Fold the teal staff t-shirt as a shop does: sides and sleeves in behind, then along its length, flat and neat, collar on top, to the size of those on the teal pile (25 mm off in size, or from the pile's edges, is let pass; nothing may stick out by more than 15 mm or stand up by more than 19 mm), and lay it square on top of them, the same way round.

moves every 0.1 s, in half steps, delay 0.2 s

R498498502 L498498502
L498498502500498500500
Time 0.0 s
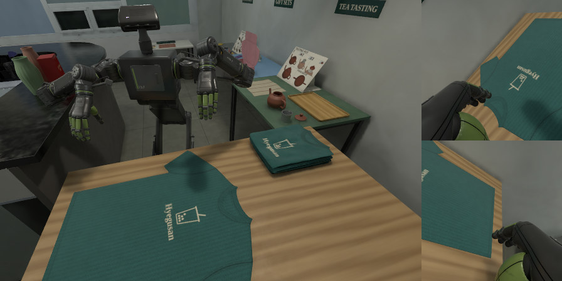C539 R374610412500600500496500400096t515488623i521606624m504606625r487607622l472604602e307591458 L489590414499600500504500600096t515512623i521394624m504394625r487393622l472396602e537584481

L500496502500496500500
L505494503500494500500
L507492503500490500500
L511490502500484500500
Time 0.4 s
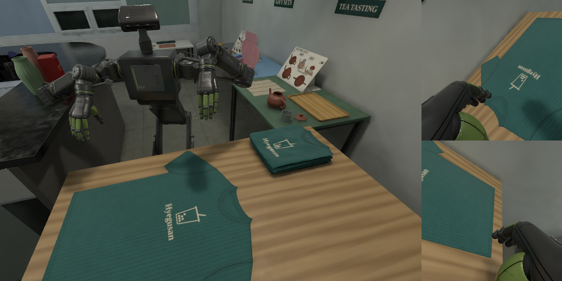C539 R374610412500600500496500400096t515488623i521606624m504606625r487607622l472604602e307591458 L490590414499600500501500600096t515512623i521394624m504394625r487393622l472396602e537584481

L513490502500480500500
L514490501500478500500
L516488501500476498500
L518486501500474498500
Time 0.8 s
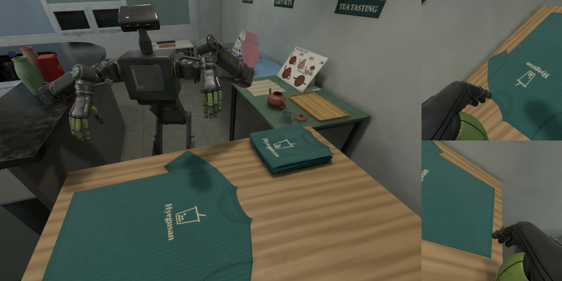C539 R374610412500600500496500400096t515488623i521606624m504606625r487607622l472604602e307591458 L493588414499600500487499599096t515512623i521394624m504394625r487393622l472396602e537583481

L520486500498470500500
L521486502498468500500e498484500
L523486502500468500500e498476498
L525484502500468500500e498478498
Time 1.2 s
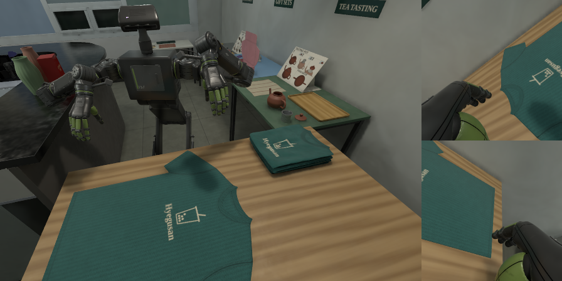C539 R374610411500600500496500400096t515488623i521606624m504606625r487607622l472604602e307591458 L498586414499600500465500594096t515512623i521394624m504394625r487393622l472396602e536581479

L523484502500466500500e498476498
L523484502500466498500e495476495
L522484500500468498500e496468499
L522486500500468500500e499462508
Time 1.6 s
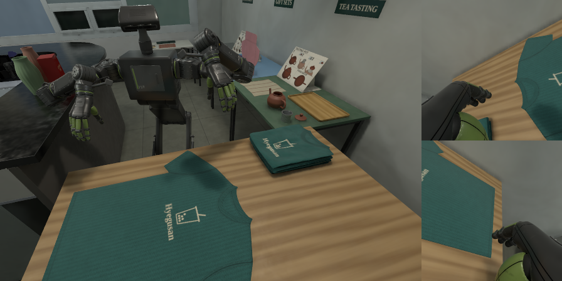C539 R374610412500600500496500400096t515488623i521606624m504606625r487607622l472604602e307591458 L503583413499600499443500582096t515512623i521394624m504394625r487393622l472396602e536576479

L523486502500468500500e497458509
L521486502500470500500e498460511
L518486501500474500500e496460509
L516488501500476500500e493464505
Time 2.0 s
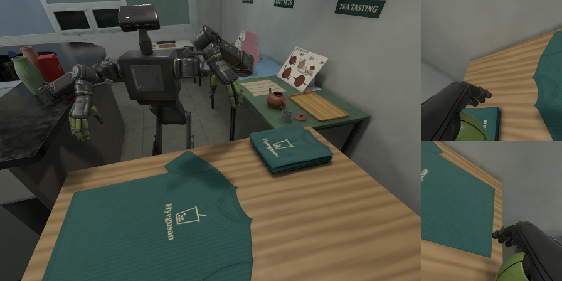C539 R374610412500600500496500400096t515488623i521606624m504606625r487607622l472604602e307591458 L509580413499600499425500566096t515512623i521394624m504394625r487393622l472396602e535567481

L514488501500478500500e493468505
L513490502500480500500e495474505
L509492503500484500500e494478503
L507494503500488498500e494482501
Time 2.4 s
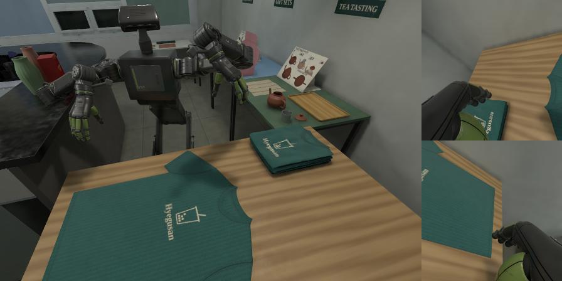C539 R374610412500600500496500400096t515488623i521606624m504606625r487607622l472604602e307591458 L513578413499600500414499552096t515512623i521394624m504394625r487393622l472396602e534560483

L502494502500492498500
L500494502
hold
hold
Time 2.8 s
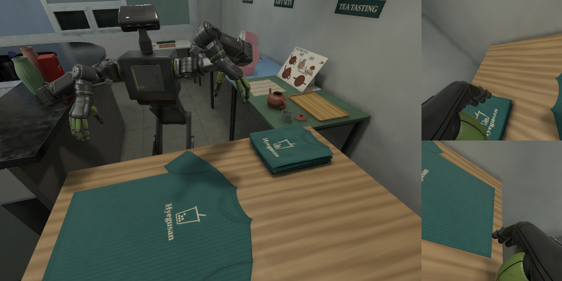C539 R374610412500600500496500400096t515488623i521606624m504606625r487607622l472604602e307591458 L514577413500600499411500546096t515512623i521394624m504394625r487393622l472396602e533558483

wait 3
L497496505
hold
L497496505
hold
hold
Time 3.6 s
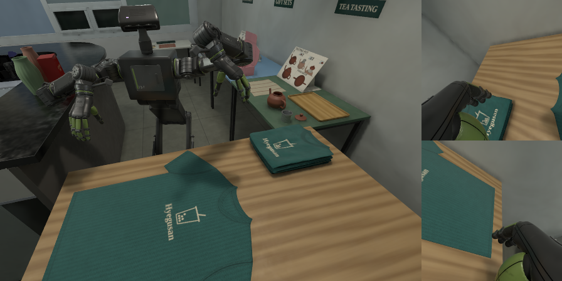C539 R374610412500600500496500400096t515488623i521606624m504606625r487607622l472604602e307591458 L514577413500600500411500546096t515512623i521394624m504394625r487393622l472396602e533558483

L503496504504500497500e498492502
L509496506507500495500e497484505
L518496509510500490500e495480507
L526498510513500483500e493476507
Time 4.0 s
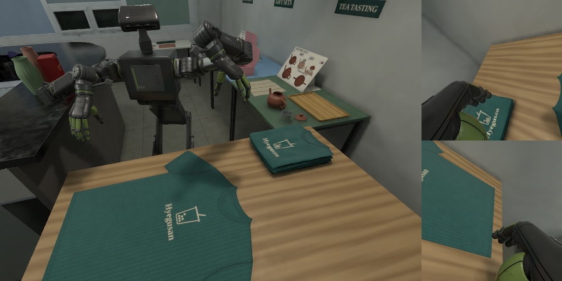C539 R374610411500600500496500400096t515488623i521606624m504606625r487607622l472604602e307591458 L515577414502600502411500546096t515512623i521394624m504394625r487393622l472396602e533556484

L532498510517500481500e491474506
L537498512518500478500e491474504
L539498513520500478500e491476504
L537498514520500478500e488476502
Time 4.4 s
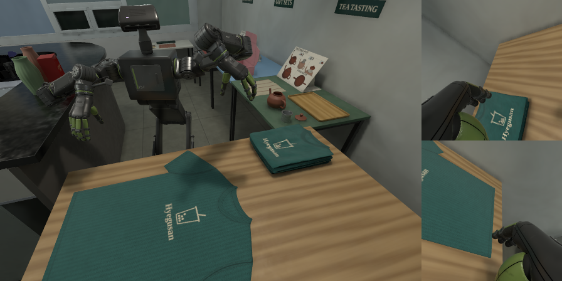C539 R374610412500600500496500400096t515488623i521606624m504606625r487607622l472604602e307591458 L523577416515598515412507546096t515512623i521394624m504394625r487393622l472396602e532551485

L535498512519500480500e490482502
L528498511515500483500e492486499
L520498509512500486500
L513498506508500490500
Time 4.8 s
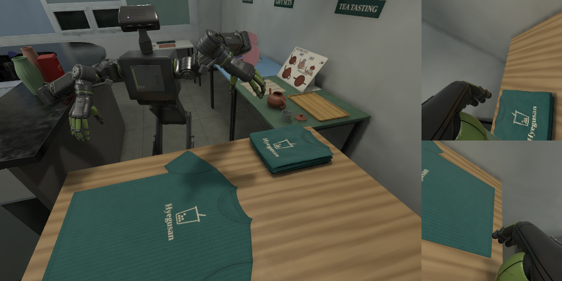C539 R374610412500600500496500400096t515488623i521606624m504606625r487607622l472604602e307591458 L532577419529591528413513548096t515512623i521394624m504394625r487393622l472396602e530547486

L505498505
hold
hold
hold
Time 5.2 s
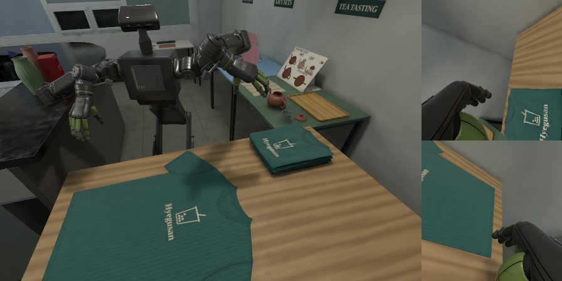C539 R374610411500600500496500400096t515488623i521606624m504606625r487607622l472604602e307591458 L534577420533589532414514548096t515512623i521394624m504394625r487393622l472396602e529547486

L498498502 B501499504
B502495517
B504491535
B506487550
B508484559
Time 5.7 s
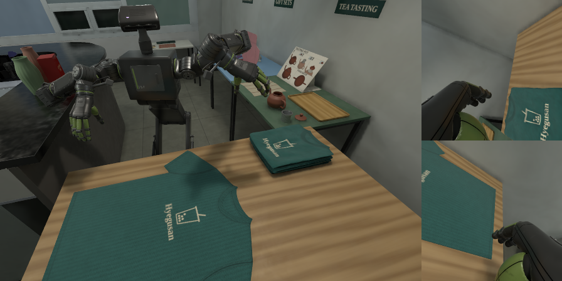C539 R377610410499600500500500400096t515488623i521606624m504606625r487607622l472604602e309591452 L537578424531589533412514545096t515512623i521394624m504394625r487393622l472396602e529547491

B508483562
B508484558
B507487549
B505491535
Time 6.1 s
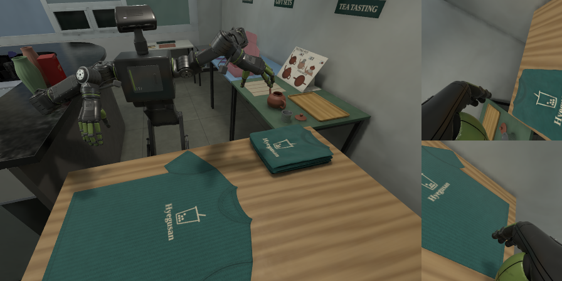C539 R391610402500600500518500402096t515488623i521606624m504606625r487607622l472604602e317591431 L546577444525589538405515529096t515512623i521394624m504394625r487393622l472396602e527547510

B502496518
hold
hold
hold
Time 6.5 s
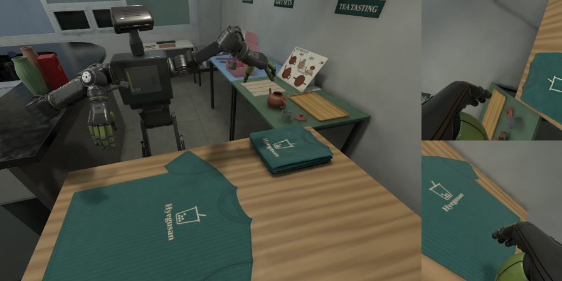C539 R399610399500600500527500404096t515488623i521606624m504606625r487607622l472604602e322591424 L549577455522589540403515520096t515512623i521394624m504394625r487393622l472396602e526547517

hold
hold
hold
R499500504502500498500
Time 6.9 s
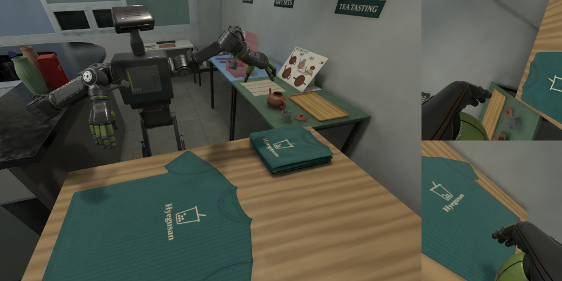C539 R399610400500600500526500404096t515488623i521606624m504606625r487607622l472604602e322591424 L550577455522589540403514520096t515512623i521394624m504394625r487393622l472396602e526547516

R504502509505498495500
R509508515509498492500e498502502
R514512520514498487500e494502503
R519516525519496482500e489506504
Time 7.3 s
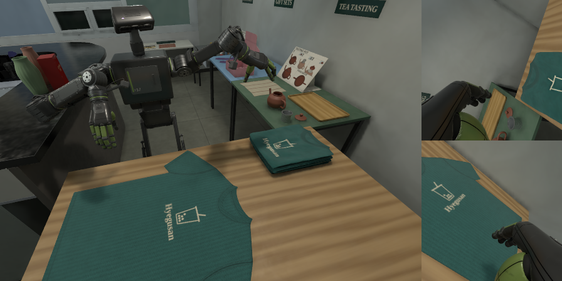C539 R400610401502600503527502404096t515488623i521606624m504606625r487607622l472604602e321592425 L550577455522589540403514520096t515512623i521394624m504394625r487393622l472396602e526546516

R524518532525496479500e491510504
R530514541528498475500e489508506
R531512547535500471500e485510509
R534510553541502468500e483510509
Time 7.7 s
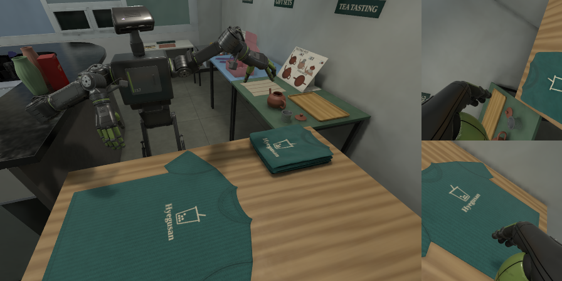C539 R406614407515597519530514406096t515488623i521606624m504606625r487607622l472604602e319593426 L550577455522589540403514520096t515512623i521394624m504394625r487393622l472396602e526547516

R537502558549504465500e481512509
R536490563554508462500e480514512
R535478561560514459500e478514514
R535466557568518457500e478512514
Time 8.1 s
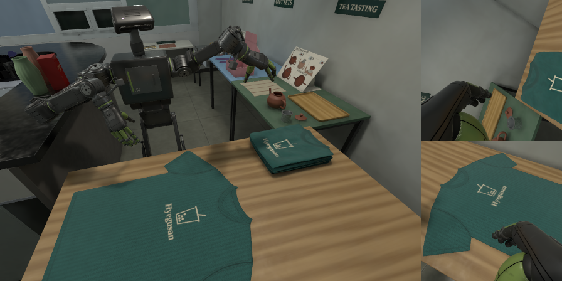C539 R415615421538579548535536414096t515488623i521606624m504606625r487607622l472604602e315596428 L550578455522589540403514520096t515512623i521394624m504394625r487393622l472396602e526547516

R533452547576520458500e476512514
R528438532582526457500e480514516
R523424512586532458500e477516518
R516414489594536457500e479514518
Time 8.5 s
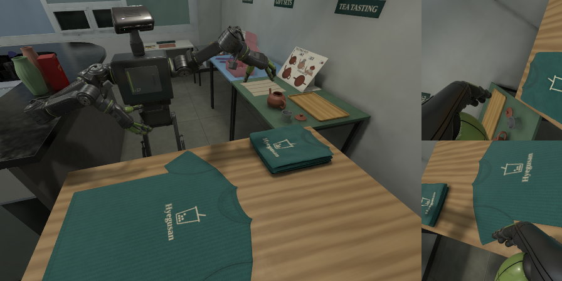C539 R424605433564529571540566436096t515488623i521606624m504606625r487607622l472604602e310598431 L550577455522589540403514520096t515512623i521394624m504394625r487393622l472396602e526547516

R509410458598538458500e480512516
R497414427602542459500e482514515
R485420403608544458500e484514515
R472432379612546456500e488512512
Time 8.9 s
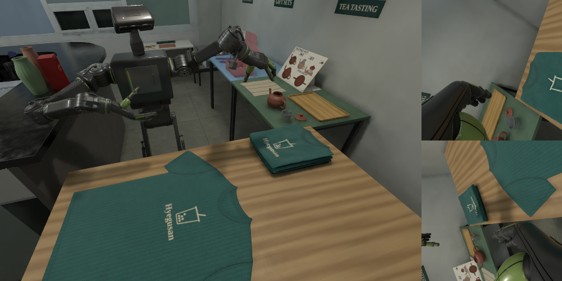C539 R428584426580461545552583480096t515488623i521606624m504606625r487607622l472604602e306601434 L550577455522589540403515520096t515512623i521394624m504394625r487393622l472396602e526547516

R456452357616546455500e492512510
R440476348618546455500
R428502346617546453500
R417526352617546449500
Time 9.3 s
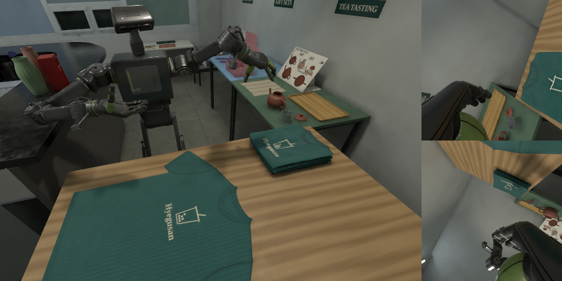C539 R421570395564431466577559524096t515488623i521606624m504606625r487607622l472604602e304603437 L550577455522589540403514520096t515512623i521394624m504394625r487393622l472396602e526547516

R407550366614546447500
R402568385609546448500
R402578408603546449500
R404584432596548448500
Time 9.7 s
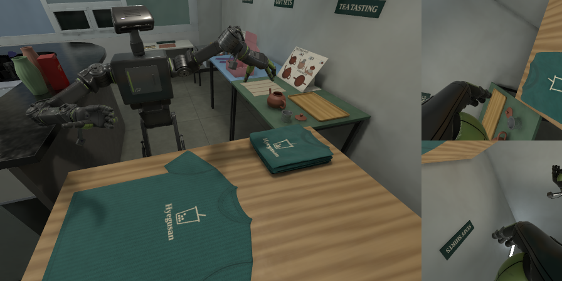C539 R401580361520476405598502521096t515488623i521606624m504606625r487607622l472604602e303605438 L550577455522589540403515520096t515512623i521394624m504394625r487393622l472396602e526547516

R409584455590548449500
R416582474585548452500
R423572489577548456500e498490498
R432562504570546459500e496486499
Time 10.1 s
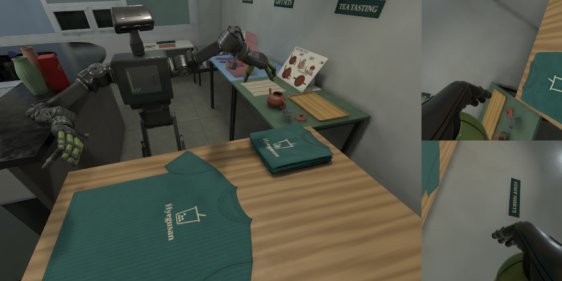C539 R380601347490546412590466472096t515488623i521606624m504606625r487607622l472604602e303605438 L549577455522589540403515520096t515512623i521394624m504394625r487393622l472396602e526547516

R440552515563544464500e498490498
R449544523557542467500e500494498
R456534526550540473500e500492498
R465526529544534476500
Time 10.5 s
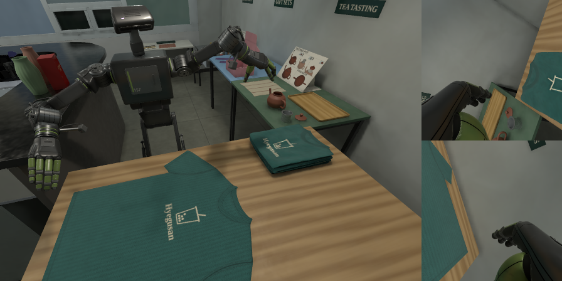C539 R365617350486587452562470427096t515488623i521606624m504606625r487607622l472604602e302603438 L549577455522589540403515520096t515512623i521394624m504394625r487393622l472396602e526547516

R472520527539530481500
R476516527532526484500
R484508523524520488500
R487506519521516490500
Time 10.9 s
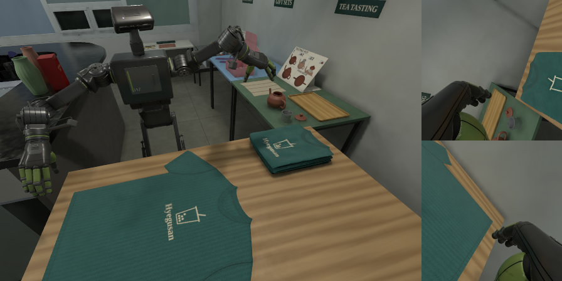C539 R358623357494599486537489408096t515488623i521606624m504606625r487607622l472604602e301602438 L549577455522589540403515520096t515512623i521394624m504394625r487393622l472396602e526547516

R490502514513510494500
R496500509508506497500
hold
hold
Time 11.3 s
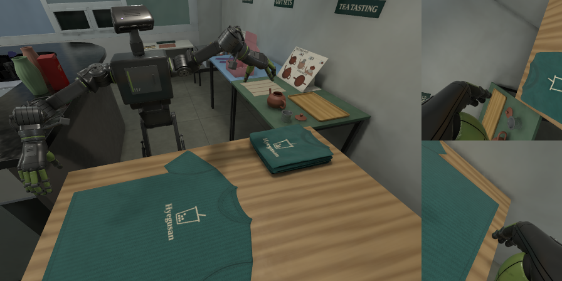C539 R356625361500600499526499403096t515488623i521606624m504606625r487607622l472604602e301602438 L549577455522589540403515520096t515512623i521394624m504394625r487393622l472396602e526547516

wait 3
R498496502
hold
R498496502
hold
hold
R498498502 L496500501500502500500t500489501i500511501m500512500r500512500l500509505
L493504495498504502500
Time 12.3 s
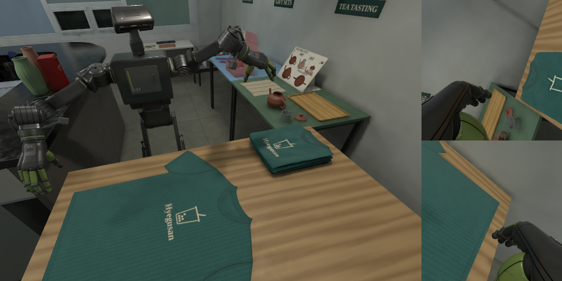C539 R356625361500600500526500403096t515488623i521606624m504606625r487607622l472604602e301601438 L549577455522589540403515520096t515512623i521394624m504394625r487393622l472396602e526547516

L488510490498508502500t500487501i500513500m500512500r500511500l501509504
L483514485497510505500t500488500i500511500m500512500r500512500l501509503
L478518478497514507500t500495500i500502500m500502500r500507500l500505502
L473522472495518507500t500484500i500507501m500504500r500507500l500506501
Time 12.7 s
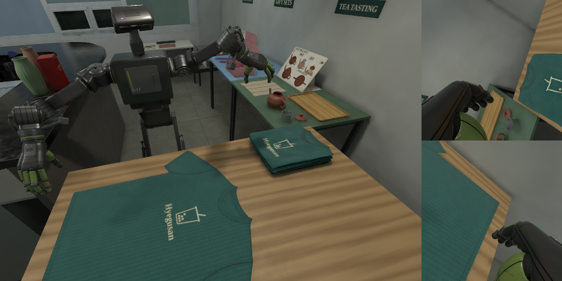C539 R356625361500600500526500403096t515488623i521606624m504606625r487607622l472604602e301601438 L548579453522590538404513525076t515499625i521409625m504407625r488406622l472406607e526547516

L468526469495520507500t500497500i500502500m500501500r500503500
L465532466496522509500t501486499i500509499m500506499
L462534460494524509500t500504500i500501500m500504500
L460536458494526511500i500499500m500502500e500504488
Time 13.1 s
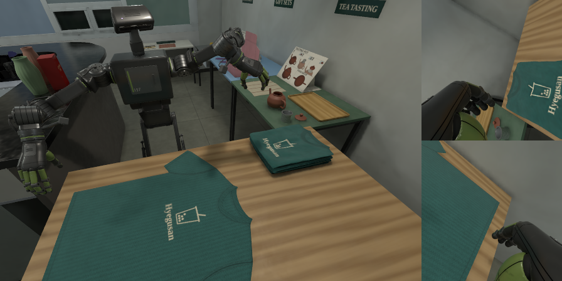C539 R356625361500600500526500403096t515488623i521606624m504606625r487607622l472604602e301601438 L541585446522592533408509537059t515488625i521415626m504413625r488415622l473414609e527549514

L458538457494528511500e500504488
L457540455492530512500e501510486
L457542451492530512500
L455542451492530514500
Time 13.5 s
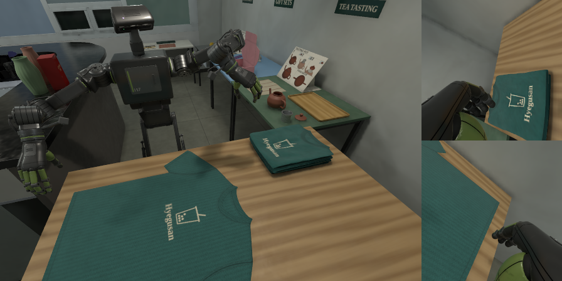C539 R356625361500600500526500403096t515488623i521606624m504606625r487607622l472604602e301601438 L533594436521595524417504555060t515490625i521416626m504416625r488415622l473414609e527551511

L455542451492532514500
L457542451492532512500
L457542453492530512500
L457540453492528512500e498514476
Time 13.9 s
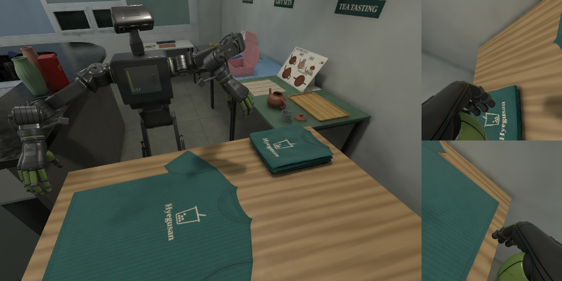C539 R356625361500600500526500403096t515488623i521606624m504606625r487607622l472604602e301601438 L522604424516598515432500573060t515491625i521416626m504416625r488415622l473414609e527554506

L459540454492528512500e496510476
L462538456494528511500
L464534460494526511500
L467532463494524509500
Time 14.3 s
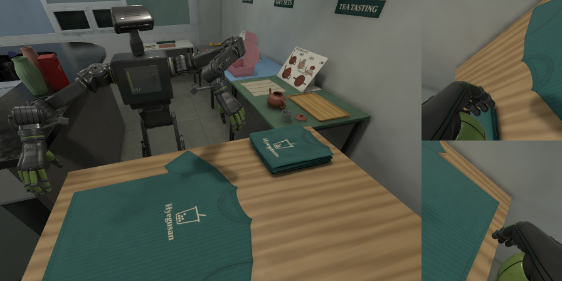C539 R356625361500600500526500403096t515488623i521606624m504606625r487607622l472604602e301601438 L513614413510599507450499587060t515491625i521416626m504416625r488415622l473414609e526557501

L472528468494520509500
L474524470495518507500
L477520476495516505500
L480516481497512505500
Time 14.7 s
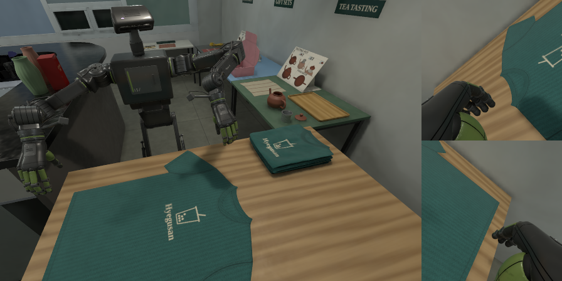C539 R356625361500600500526500403096t515488623i521606624m504606625r487607622l472604602e301601438 L506621404504600502466499594060t515491625i521416626m504416625r488415622l473414609e526561496

L488510488497508505500
L493506495
L498502500
L500498502500502500500
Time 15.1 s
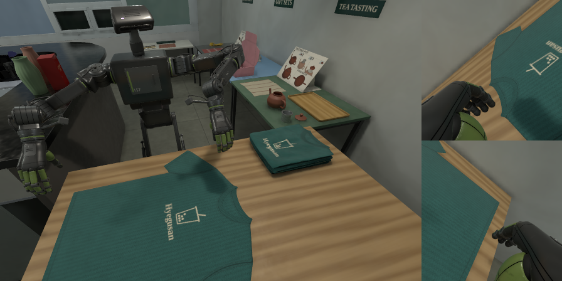C539 R356625361500600500526500403096t515488623i521606624m504606625r487607622l472604602e301601438 L502624400500600500474500597060t515491625i521416626m504416625r488415622l473414609e525562494

hold
L500498502
hold
hold
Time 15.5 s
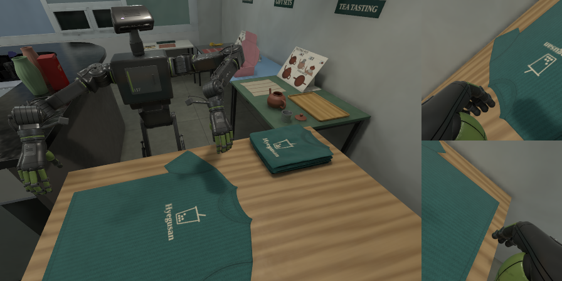C539 R356625361500600500526500403096t515488623i521606624m504606625r487607622l472604602e301601438 L502625399500600500475500597060t515491625i521416626m504416625r488415622l473414609e525563494

L502498502
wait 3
R500502502t500511501i500489501m500488500r500488500l500491504 L500502502
R500508500 L502510502
R500520500t500513501i500487500m500488500r500489500l500493503 L502520498
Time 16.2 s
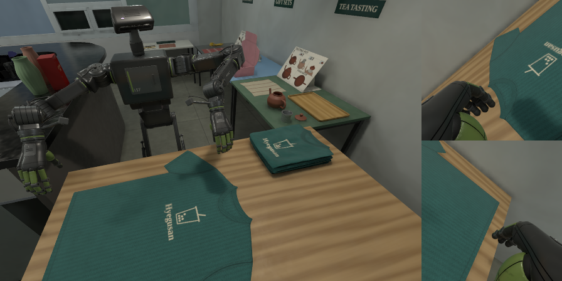C539 R356625361500600500526500403096t515488623i521605624m504606625r487606622l472604602e301602438 L502625399500600500475500597060t515491625i521416626m504416625r488415622l473414609e525563494

R502528498t500512500i500489500m500488500r500488500l501492503 L499528496e496506489
R501536496t500505500i500498500m500498500r500494500l501494503 L499536496e496508487
R501542494t500516500i500493501m500496500r500494500l500493502 L499542494e495514483
R503548493t500503500i500498500r500497500 L501548494
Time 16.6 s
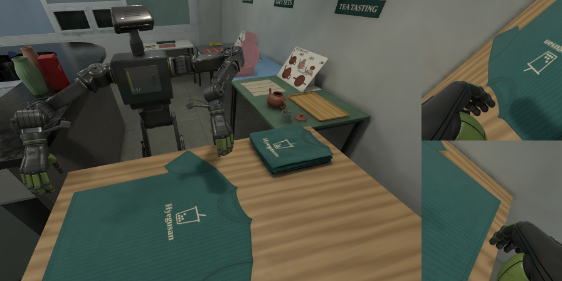C539 R356630360500600500526500403068t515505625i521588625m504589625r488589622l472592608e301604439 L502630399500600500475500597060t515491625i521416626m504416625r488415622l473414609e525564492

R505552493t501514499i500491499m500494499e504514501 L501552492
R503556493t500496500i500499500m500497500 L501554492
R501554494i500501500m500498500 L501556492
R503554493 L501554492
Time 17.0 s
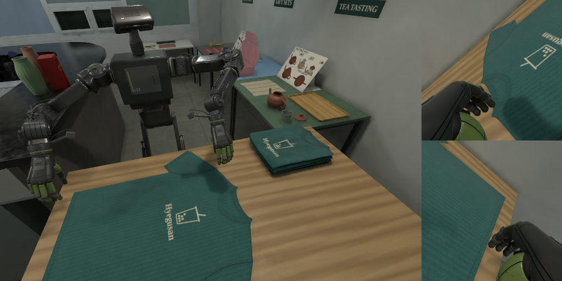C539 R357642358500600500526500403053t516516624i521582625m504585625r488585622l472587609e302607440 L502642396500600500475500597060t515491625i521416626m504416625r488415622l473414609e524569488

R503552493498500502500 L501552494
R503550495 L501548494e490522479
R501496504500500500500 L497480505
L497456509
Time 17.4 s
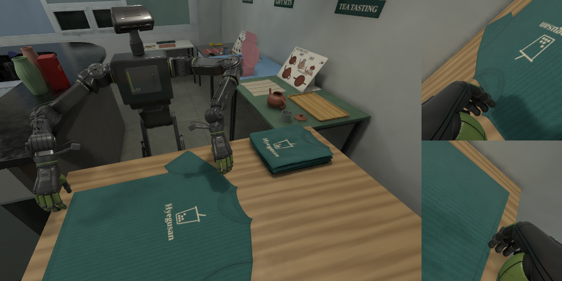C539 R357650356500600500525500403060t515509625i521584626m504584625r488585622l472587609e303610440 L503654394500600500475500597060t515491625i521416626m504416625r488415622l473414609e522575484

hold
hold
R500500502
R500498502
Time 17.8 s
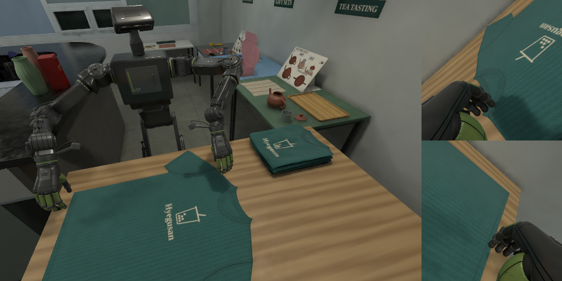C539 R357649356500600499525499403060t515509625i521584626m504584625r488585622l472587609e303610440 L503650395500600500475500597060t515491625i521416626m504416625r488415622l473414609e523573486

Re499490496
hold
Re498490498
hold
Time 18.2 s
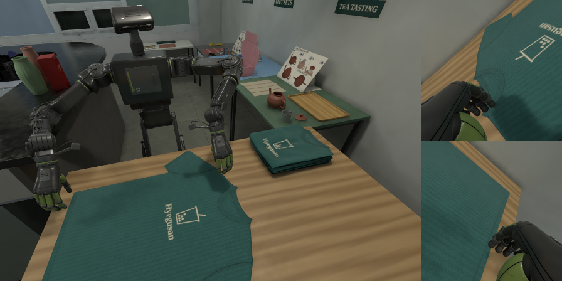C539 R357650356500600500525500403060t515509625i521584626m504584625r488585622l472587609e302608440 L502650395500600500475500597060t515491625i521416626m504416625r488415622l473414609e523573486

hold
hold
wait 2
Re497484496
R500496502e493472495
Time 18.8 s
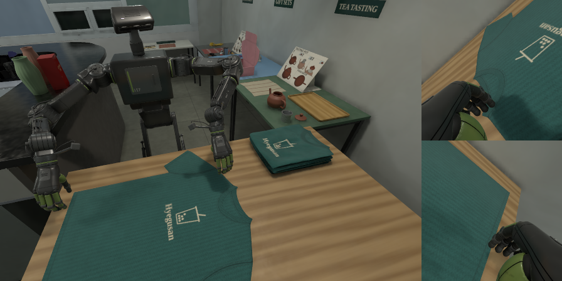C539 R357650356500600500525500403060t515509625i521584626m504584625r488585622l472587609e302608440 L502650395500600500475500597060t515491625i521416626m504416625r488415622l473414609e523573486

Re495468493
Re495470495
hold
hold
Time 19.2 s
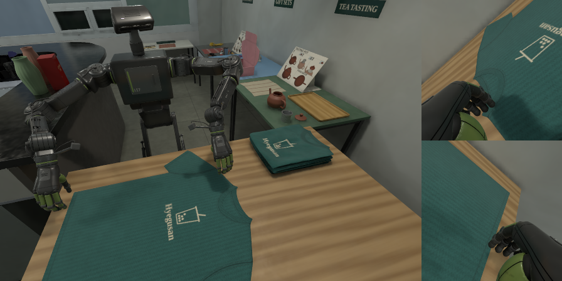C539 R357649356500600500525500403060t515509625i521584626m504584625r488585622l472587609e300601439 L502650395500600500475500597060t515491625i521416626m504416625r488415622l473414609e523573485

hold
Re500492498 L498498502
R498498500 L496498501 B500501500
R494498499 L494498499 B500503500
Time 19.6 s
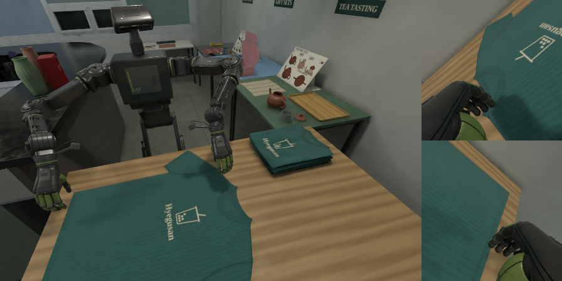C539 R357649356500600500525500403060t515509625i521584626m504584625r488585622l472587609e300600438 L502650395500600500475500597060t515491625i521416626m504416625r488415622l473414609e523573485

R490498500 L492498499 B500505500
R488496500 L488498500 B500507500
R484496499 L484498499 B500509500
R481496497 L481498497 B500510500
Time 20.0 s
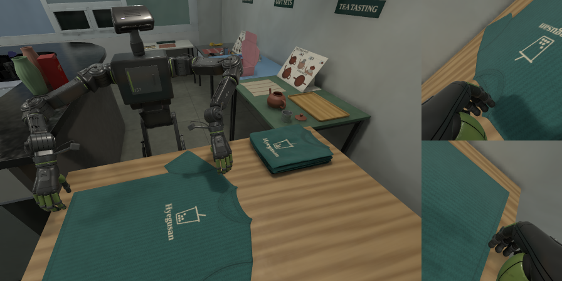C539 R356650356500600500525500403060t515509625i521584626m504584625r488585622l472587609e301599439 L502650395501600500475500597060t515491625i521416626m504416625r488415622l473414609e524573485

R479498498 L479498496 B500512500
R477498496 L477498496 B500513500
R475496494 L475498494 B500514500
R473496495 L473498495 B500514500
